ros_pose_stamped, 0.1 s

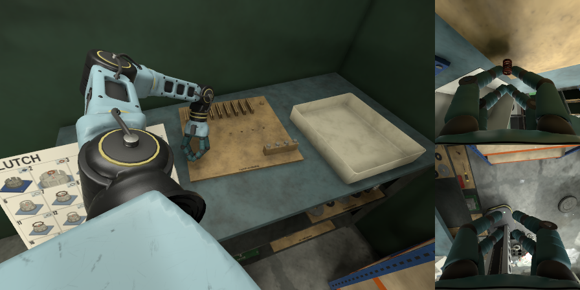R 434 -259 273, 0 0 -100, -30 -95 0, 15, tips 19 -16 131, 19 15 131, -19 16 131, -19 -16 131. L 260 502 54, -39 -36 -85, 68 -73 0, 9, tips 18 12 130, 19 -13 131, -19 -7 131, -19 4 131. Base. Head 58 49. Camera 94 68 638, 34 56 -75, 85 -52 0
right_pose: {position: {x: 0.4341, y: -0.2585, z: 0.2735}, orientation: {x: 0.989, y: -0.150, z: 0.001, w: 0.001}}
right_gripper: {position: 0.0147}
right_thumb: {thumb_x: 0.0186, thumb_y: -0.0156, thumb_z: 0.1306}
right_index: {index_x: 0.0186, index_y: 0.0154, index_z: 0.1310}
right_middle: {middle_x: -0.0186, middle_y: 0.0158, middle_z: 0.1307}
right_ring: {ring_x: -0.0186, ring_y: -0.0156, ring_z: 0.1307}
left_pose: {position: {x: 0.2603, y: 0.5023, z: 0.0541}, orientation: {x: 0.895, y: 0.350, z: -0.255, w: 0.102}}
left_gripper: {position: 0.0095}
left_thumb: {thumb_x: 0.0185, thumb_y: 0.0123, thumb_z: 0.1302}
left_index: {index_x: 0.0186, index_y: -0.0134, index_z: 0.1307}
left_middle: {middle_x: -0.0186, middle_y: -0.0069, middle_z: 0.1306}
left_ring: {ring_x: -0.0186, ring_y: 0.0040, ring_z: 0.1310}
base: {forward: 0.0000, left: 0.0000, turn_left: 0.000}
head: {pan: 1.020, tilt: 0.850}

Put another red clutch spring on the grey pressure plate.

right_pose: {position: {x: 0.4336, y: -0.2587, z: 0.2737}, orientation: {x: 0.989, y: -0.150, z: 0.002, w: 0.001}}
right_thumb: {thumb_x: 0.0186, thumb_y: -0.0156, thumb_z: 0.1304}
right_index: {index_x: 0.0186, index_y: 0.0152, index_z: 0.1309}
right_ring: {ring_x: -0.0186, ring_y: -0.0153, ring_z: 0.1303}
left_pose: {position: {x: 0.2567, y: 0.5071, z: 0.1053}, orientation: {x: 0.895, y: 0.350, z: -0.256, w: 0.102}}
left_gripper: {position: 0.0000}
left_thumb: {thumb_x: 0.0185, thumb_y: 0.0033, thumb_z: 0.1266}
left_index: {index_x: 0.0186, index_y: 0.0015, index_z: 0.1244}
left_middle: {middle_x: -0.0186, middle_y: 0.0078, middle_z: 0.1227}
left_ring: {ring_x: -0.0186, ring_y: -0.0116, ring_z: 0.1226}
head: {pan: 1.019, tilt: 0.850}
